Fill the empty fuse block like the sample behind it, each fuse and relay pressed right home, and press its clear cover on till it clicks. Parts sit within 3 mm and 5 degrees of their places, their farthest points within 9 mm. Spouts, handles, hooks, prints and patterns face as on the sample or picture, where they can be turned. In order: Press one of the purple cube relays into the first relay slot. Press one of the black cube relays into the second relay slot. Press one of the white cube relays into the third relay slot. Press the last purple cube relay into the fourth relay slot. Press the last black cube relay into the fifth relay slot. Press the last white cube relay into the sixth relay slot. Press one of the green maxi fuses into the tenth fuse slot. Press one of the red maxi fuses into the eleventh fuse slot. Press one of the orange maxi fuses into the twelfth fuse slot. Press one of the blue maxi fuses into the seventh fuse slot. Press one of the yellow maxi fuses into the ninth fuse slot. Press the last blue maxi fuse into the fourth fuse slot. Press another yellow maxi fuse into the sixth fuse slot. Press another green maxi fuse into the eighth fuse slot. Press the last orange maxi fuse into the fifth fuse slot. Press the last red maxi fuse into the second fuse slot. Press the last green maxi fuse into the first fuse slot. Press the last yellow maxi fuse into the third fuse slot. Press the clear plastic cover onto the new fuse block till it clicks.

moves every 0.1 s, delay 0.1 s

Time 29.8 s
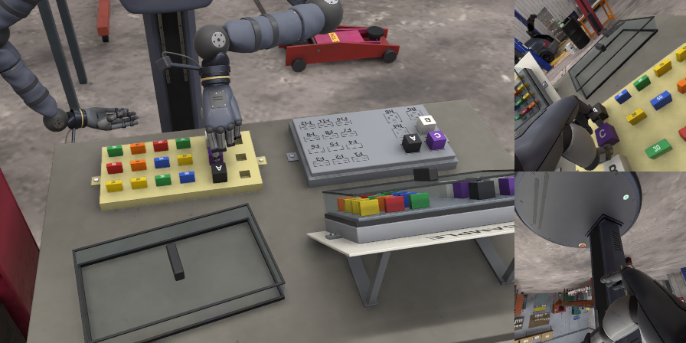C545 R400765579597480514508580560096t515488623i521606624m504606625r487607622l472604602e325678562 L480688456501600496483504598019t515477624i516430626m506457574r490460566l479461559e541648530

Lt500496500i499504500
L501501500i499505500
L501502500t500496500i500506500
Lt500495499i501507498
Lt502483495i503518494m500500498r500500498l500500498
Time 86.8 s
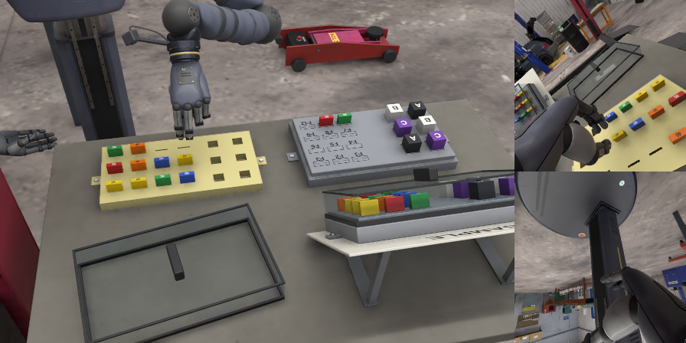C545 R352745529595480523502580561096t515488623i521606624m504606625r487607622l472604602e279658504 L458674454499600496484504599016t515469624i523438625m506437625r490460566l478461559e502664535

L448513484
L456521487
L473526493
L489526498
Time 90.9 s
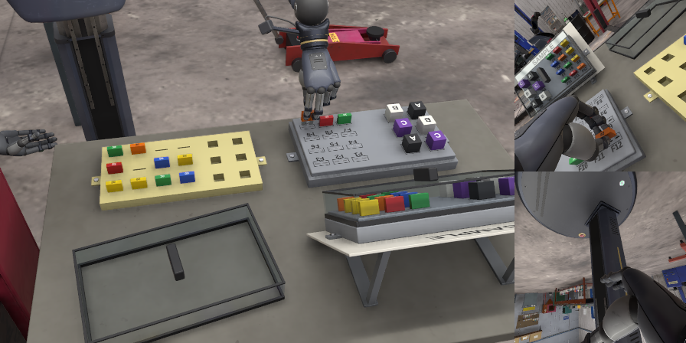C545 R352745529595480523502580561096t515488623i521606624m504606625r487607622l472604602e279658504 L531681478499600496483504598004t516463624i525444625m507444625r490458556l478458551e517638583

hold
hold
L501501500501501501500
L501502500502501502500
L501504500502501502500
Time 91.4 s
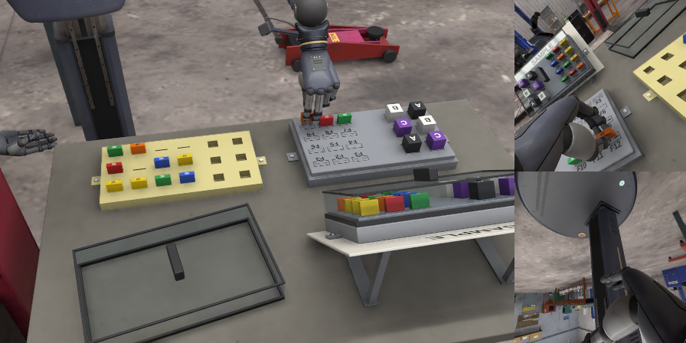C545 R352745529595480523502580561096t515488623i521606624m504606625r487607622l472604602e279658504 L532682478499600497484503599004t516463624i525444625m507444625r490458556l478458551e518638583

L500507500
L500509500
L500511500
L499516500
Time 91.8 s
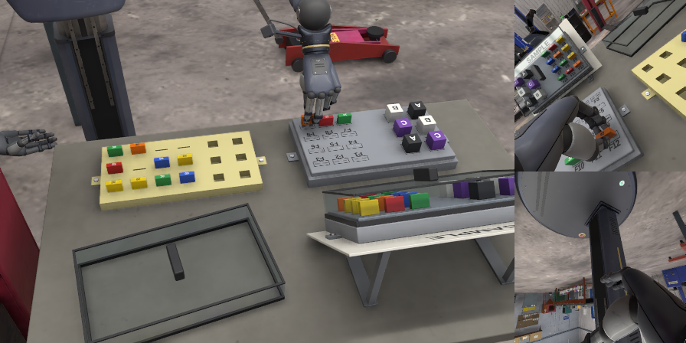C545 R352745529595480523502580560096t515488623i521606624m504606625r487607622l472604602e279658504 L532684478498600497484502599004t516463624i525444625m507444625r490458556l478458551e518638582

L500517500
L500516501
L500513502
L500504501
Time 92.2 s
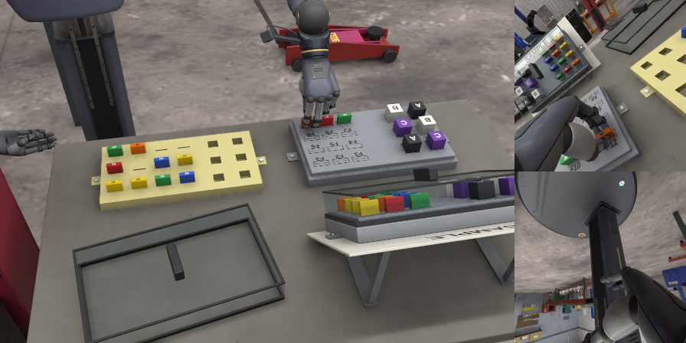C545 R351745530595480523502580560096t515488623i521606624m504606625r487607622l472604602e279658504 L532686478498600497484503599004t516463624i524445625m506445624r490458556l478458551e518639582

L500498501
L500497501
hold
hold
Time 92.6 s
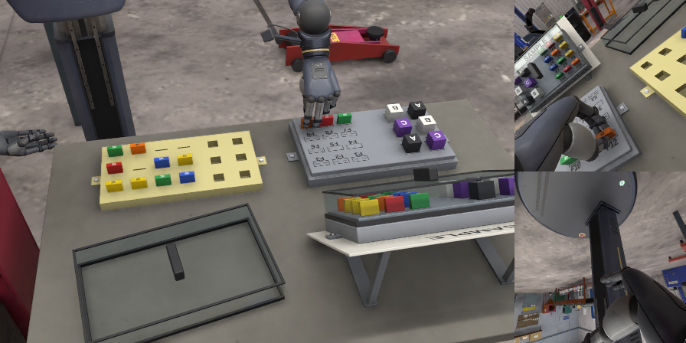C545 R352745529595480523502580561096t515488623i521606624m504606625r487607622l472604602e279658504 L532686478497600498484501599004t516463624i525444625m507444625r490458556l478458551e518639582

Lt501483494i497509497m499508496
Lt500494498i499503499m500503499
L499491500t500501500i500499500m500499500
L497483499t500502500i501498500m500498500
L486476496t500503499i500497499m500497499
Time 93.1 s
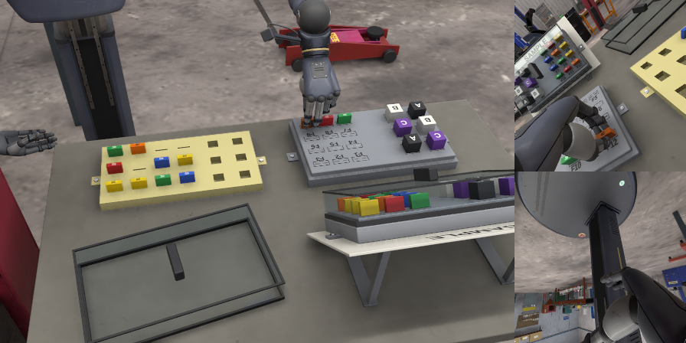C545 R352745529595480523502580561096t515488623i521606624m504606625r487607622l472604602e279658504 L531684478497600498484502599008t516465624i524442625m507442625r490458556l478458551e518638582

L472476491t500504500i500496500m500496500r500501502l500501501
L458482485i500496500m500496500r500503503l501502504
L447491482r500501506l500501503
L443497481499499500500i499499500r500501504l501502505
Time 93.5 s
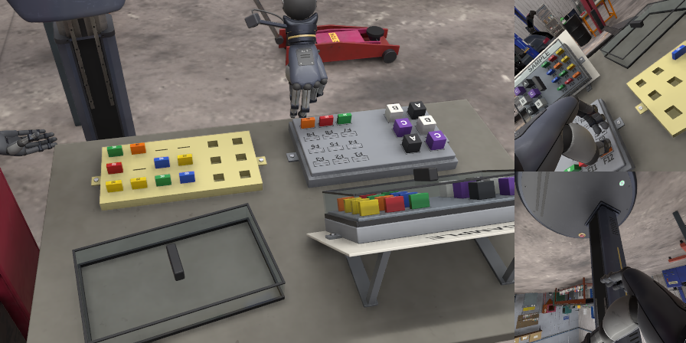C545 R352745529595480523502580561096t515488623i521606624m504606625r487607622l472604602e279658504 L518675473498600498484502599015t516468624i524438625m507438625r490460558l478459553e521635577

L442499481r500500503l500500503
L442500481499500500500t499500500r500500502l500500503e488537462
L442500480r500500502l500500502
L442500480500500499500r500500502
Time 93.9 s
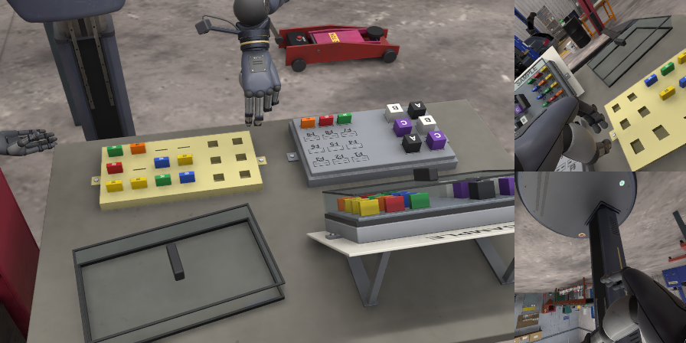C545 R352745529595480523502580560096t515488623i521606624m504606625r487607622l472604602e279658504 L493675465498600497484503599016t515469624i523438625m507438625r490460563l478460557e517649561

L442500480r500500502
L442501481499500500500r500500502l501500501
L443503481499500500500
L447511482l501501501
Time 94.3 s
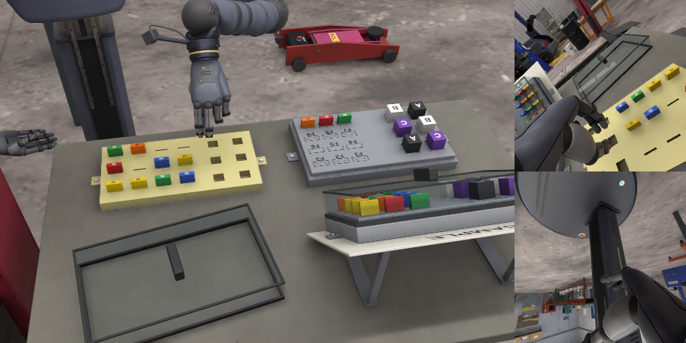C545 R352745529595480523502580561096t515488623i521606624m504606625r487607622l472604602e279658504 L468675456499600496483503599016t515469624i523438625m507438625r490460565l479460559e505662540

L454520485
L471526491
L487527496
L497522500
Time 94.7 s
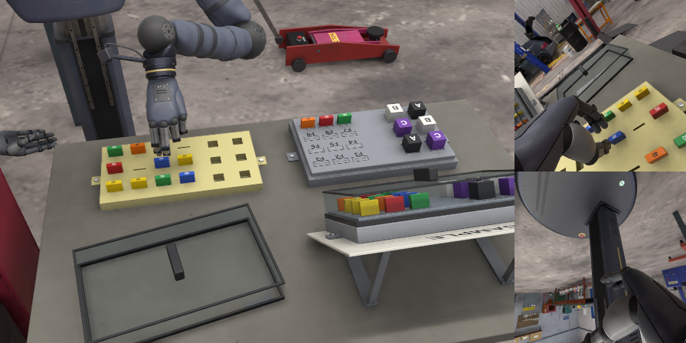C545 R352745529595480523502580561096t515488623i521606624m504606625r487607622l472604602e279658504 L452684451500600497483503599016t515469624i523438625m507438625r490460566l479461560e495669534

L500515500
L501508500
L501503500
hold
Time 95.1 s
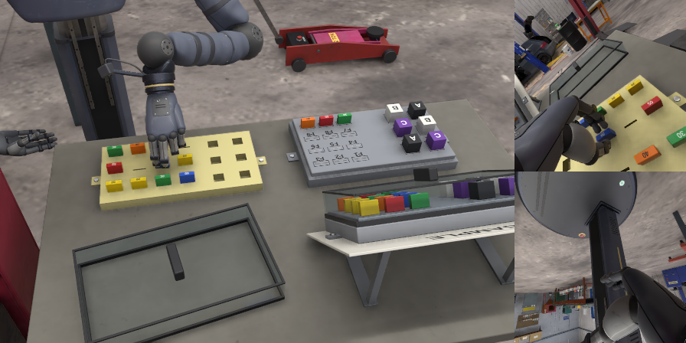C545 R352745529595480523502580561096t515488623i521606624m504606625r487607622l472604602e279658504 L451689451500600497483503599016t515469624i523438625m507438625r490460566l479461560e495670536

hold
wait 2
L500501500t500495500i500504500m500504500
L500503500
Lt500495500i500504500m500504500
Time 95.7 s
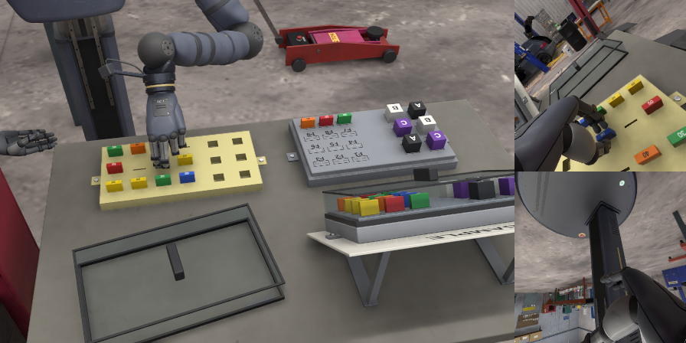C545 R352745529595480523502580561096t515488623i521606624m504606625r487607622l472604602e279658504 L451690451499600496483503599012t515466624i524440625m507440625r490460566l479461560e495670537

Lt500496500i500504500m500504500
Lt500501500i500504500m500502500
L500499500t501492497i499503498m499503498r500500499l500500499
L500494500t502482493i499506497m499506496r500500497l500500498
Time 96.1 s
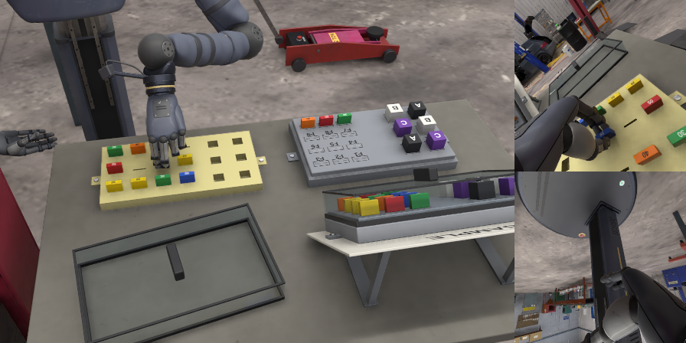C545 R352745529595480523502580561096t515488623i521606624m504606625r487607622l472604602e279658504 L451690451500600496483503599007t515465625i524443626m507442625r490460566l479461560e495670537

L500486500t503475489i498509496m499509495l501500497
L500477500t503477491i498510496r500500497
L503470501t502479491m500510496r500500497l501500497
L518466504i498511496r500500497
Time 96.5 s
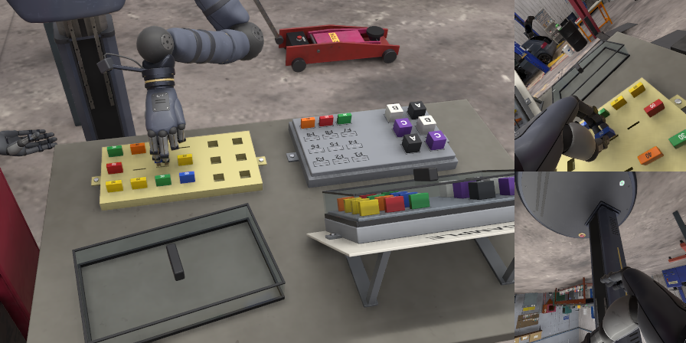C545 R352745529595480523502580561096t515488623i521606624m504606625r487607622l472604602e279658504 L452683451499600496483504599004t515462624i523442625m506442624r490460562l479461557e495668533

L535467507r500500497l500500498
L549478510m499510495r500499497l500500498
L556489511e533477534
L558496512r500499498l500499498e532475541
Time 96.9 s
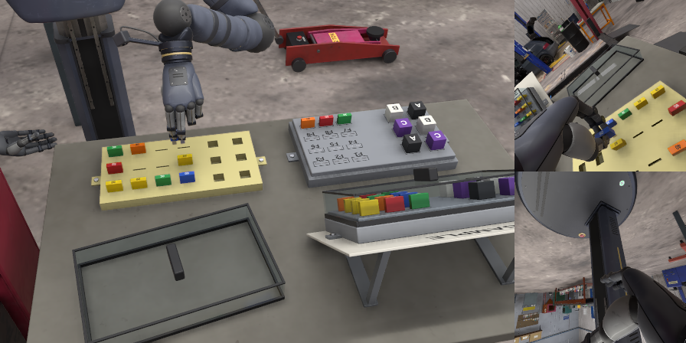C545 R352745529595480523502580561096t515488623i521606624m504606625r487607622l472604602e279658504 L468671454499600496483504599004t515462623i523442625m507442625r490460559l479461554e507660541

L558499512
L558501512
L559500512500499499500t502480492r499499499l500499499
L559500512
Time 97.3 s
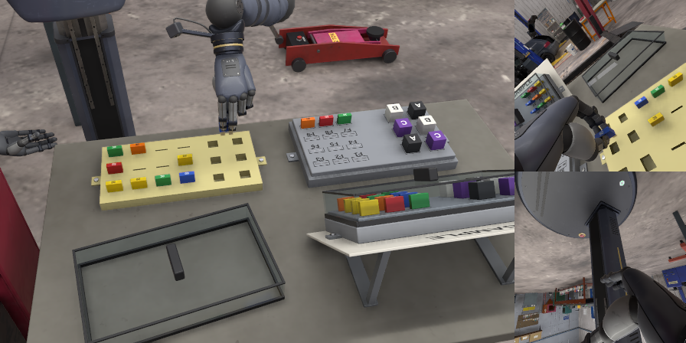C545 R352745529595480523502580561096t515488623i521606624m504606625r487607622l472604602e279658504 L493671459499600496483503599004t515462623i523442625m507442625r490459557l479460552e517649558

L558500511
L558500511r500498499l500499499
L558500512
L559500512
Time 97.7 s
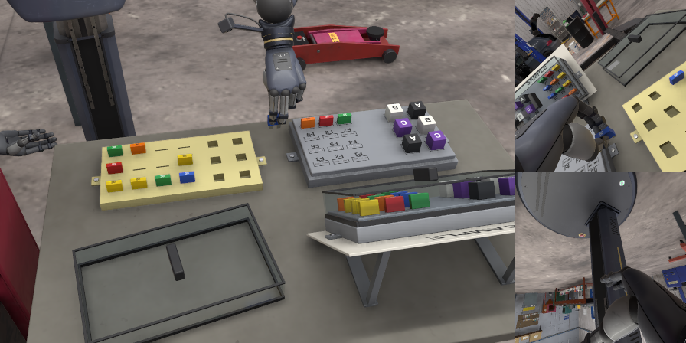C545 R352745529595480523502580561096t515488623i521606624m504606625r487607622l472604602e279658504 L518671464500600496483504598004t515462624i523443625m506443625r490458556l478459551e522637570

L559501512e502490510
L558504512
L554509511
L543516509
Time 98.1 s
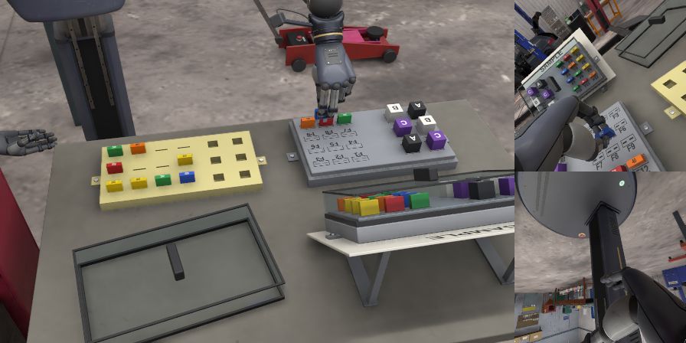C545 R352745529595480523502580561096t515488623i521606624m504606625r487607622l472604602e280658504 L543672470500600496483504598004t515462624i523443625m506443625r490457556l478458551e523634572

L530521506
L515521503
L505515501
L500508500
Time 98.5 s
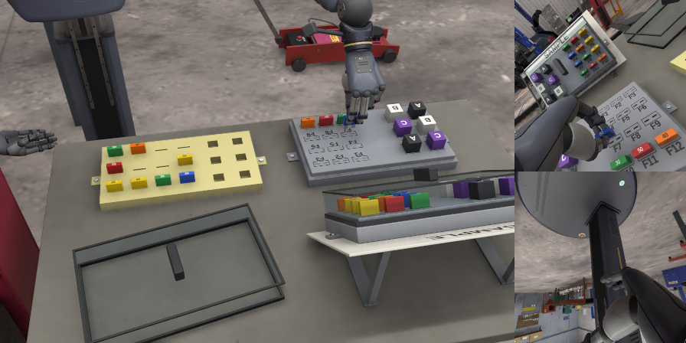C545 R352745529595480523502580561096t515488623i521606624m504606625r487607622l472604602e280658504 L554680472500600496483504598004t515462624i523443625m506443625r490457556l478458551e522637571

hold
hold
L500500500
hold
L500502500499502501500
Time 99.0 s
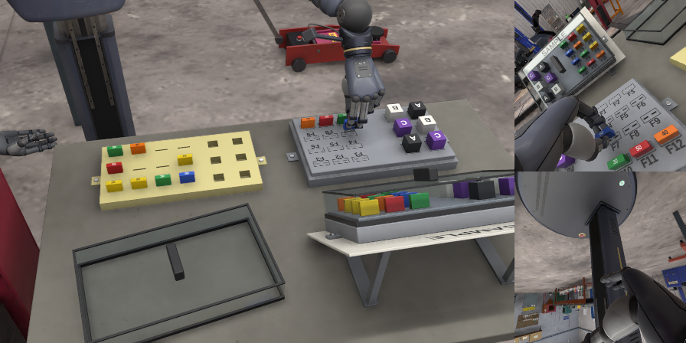C545 R352745529595480523502580561096t515488623i521606624m504606625r487607622l472604602e280658504 L554681472500600496483504598004t515462624i523443625m506443625r490457556l478458551e521638571

L500503500498503502500
L501505500499502502500
L501507500
L500509500
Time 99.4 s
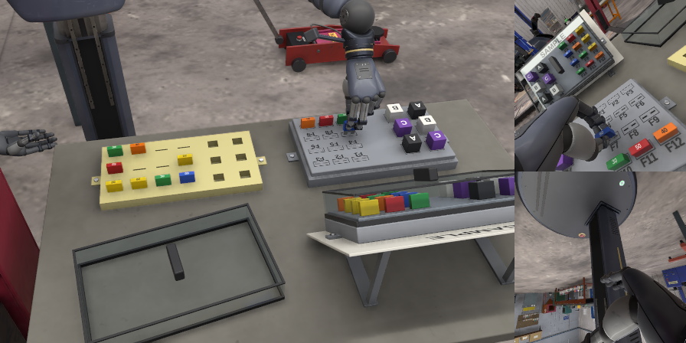C545 R352745529595480523502580561096t515488623i521606624m504606625r487607622l472604602e280658504 L554683472497600495485505599004t515462624i523443625m506443624r490457556l478458551e521639570

L499512500
L500516501
L501517500
L500517501
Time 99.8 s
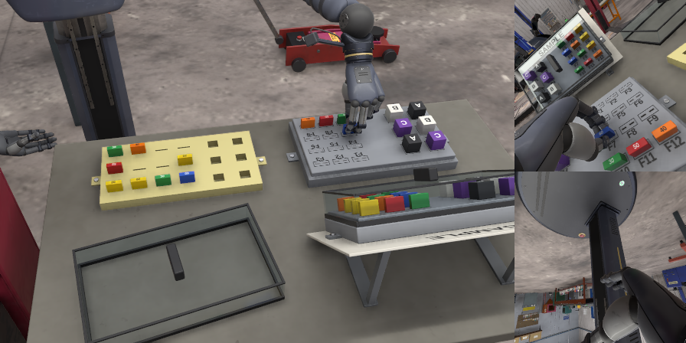C545 R351745530595480523502580560096t515488623i521606624m504606625r487607622l472604602e280658504 L554685472498600494485506599004t515462623i523443625m506443624r490457556l478458551e520641570

L500515501t503479491
L501508501
L501498500
L501498500
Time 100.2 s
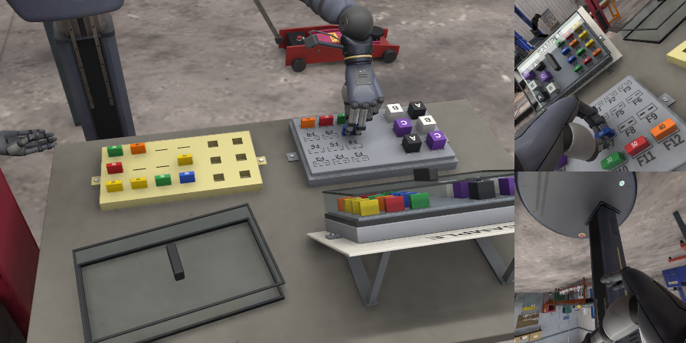C545 R352745529595480523502580561096t515488623i521606624m504606625r487607622l472604602e280658505 L554686472498600494485505599004t515462624i523443625m506443624r490457556l478458551e520641570

L500498500
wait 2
L500499500t501489496i499505498m499505498
L500498500t500499500i500500501m500501500
L500491500t500501500i500498500m500499500
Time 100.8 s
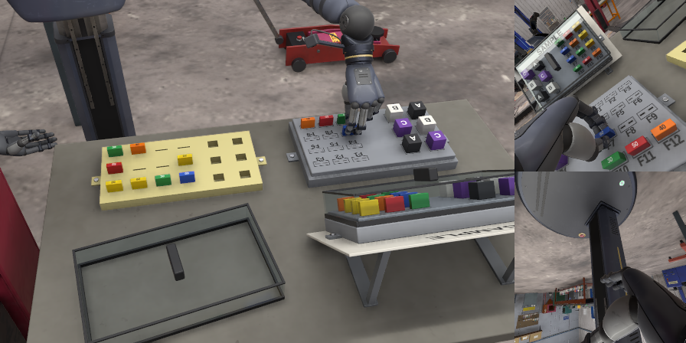C545 R352745529595480523502580561096t515488623i521606624m504606625r487607622l472604602e279658504 L554686472497600495485505599006t515463624i523442625m506442625r490457556l478458551e520640570

L497483499t500502500i500497500m500497500
L483476496t500502499i500497499m500497499
L467476494t500503500i500498500m500498500r500501502l500501501
L451483491t500503500i500499500m500498500r500502504l500501504
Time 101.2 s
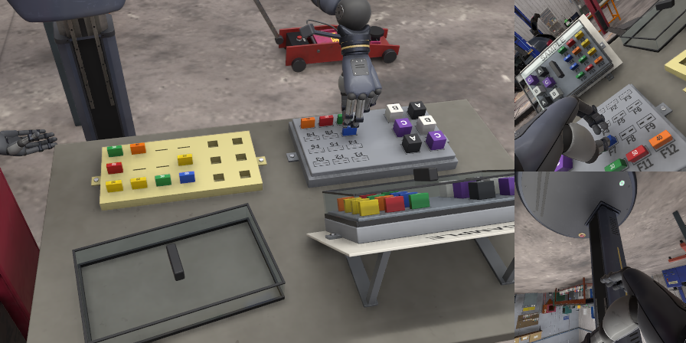C545 R352745529595480523502580561096t515488623i521606624m504606625r487607622l472604602e280658504 L547677470498600495485505599012t515466624i523439625m506439624r490457556l478459551e522637572

L441492488t500503501m500499501r500503505l501502506
L437498487500500500500i500499501m500499501r500501506l500500504
L437499486500499500500i500499500l500500503
L436500487m500499500r500499503
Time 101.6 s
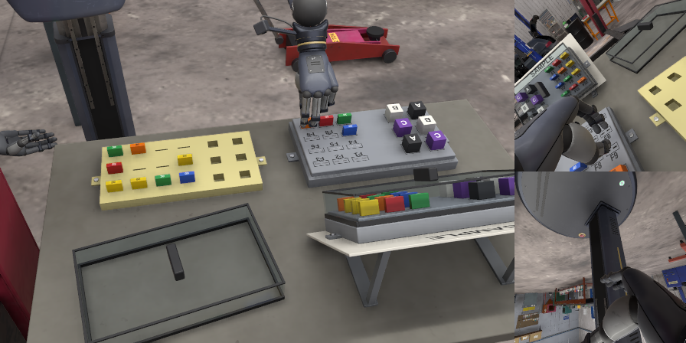C545 R352745529595480523502580561096t515488623i521606624m504606625r487607622l472604602e280658504 L521675465499600495485505599016t515469624i523438626m506438625r490459563l478460557e521639570

L436500487500499500500r500500502l501500502
L437500486r500500502
L437500486501500500500
L437500487501500500500l500501501
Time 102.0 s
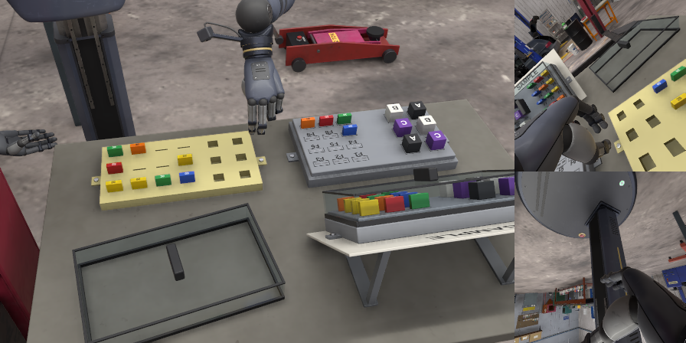C545 R352745529595480523502580561096t515488623i521606624m504606625r487607622l472604602e280658504 L494675459499600496484504599016t515469625i523438625m506437625r490459565l479460558e516651558

L437502487
L440509487500499500500
L446517489
L463525493500500500500
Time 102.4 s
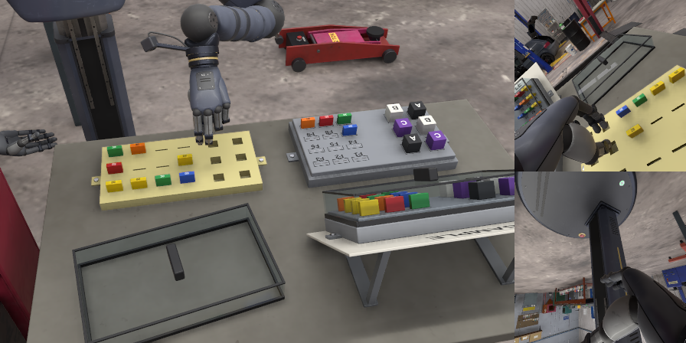C545 R352745529595480523502580561096t515488623i521606624m504606625r487607622l472604602e280658504 L468678453500600496483504598016t515469625i523437625m506437625r490459566l478461559e505663542

L482529497
L495526500
L500518500
L500509500
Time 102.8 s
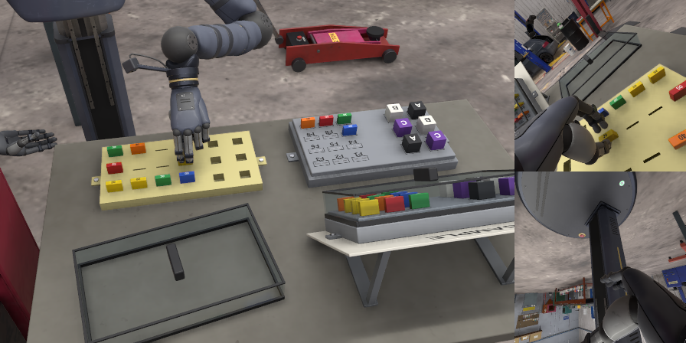C545 R352745529595480523502580560096t515488623i521606624m504606625r487607622l472604602e280658504 L464689453500600496483504598016t515469625i523437625m506437625r490459566l478461559e500667544

hold
hold
hold
hold
hold
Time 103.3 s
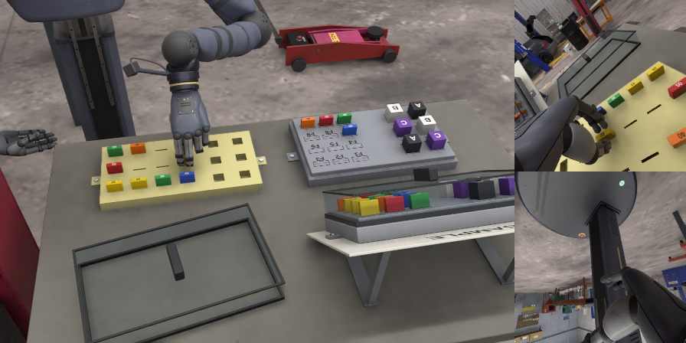C545 R352745529595480523502580561096t515488623i521606624m504606625r487607622l472604602e280658504 L464690453500600496483504598016t515469625i523437625m506437625r490459566l478461559e500667544

L501501500t500494500i500504500m500505500
L501501501
Lt500495500i500504500m500505500
L500500500t500495500i500504500m500505500
Lt500500499i500505500m500501500
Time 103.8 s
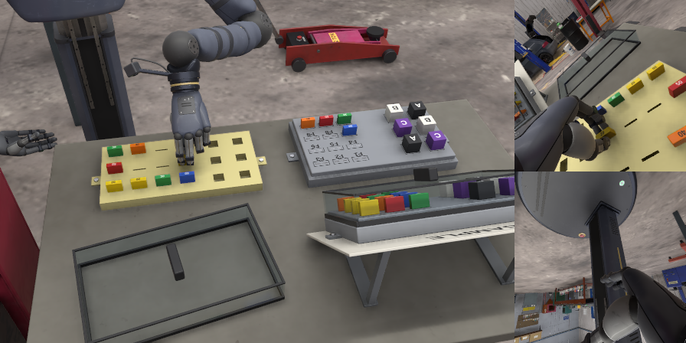C545 R352745529595480523502580561096t515488623i521606624m504606625r487607622l472604602e280658504 L464690453500600496483504598008t515464625i523441625m506442626r490459566l478461559e500667545

L500499500t501491497i500503499m500503498
L500494500t502481493i499506497m499507496r500500497l501500497
L500486500t503474489i498509495m499511494
L501476500t503476490r500500497
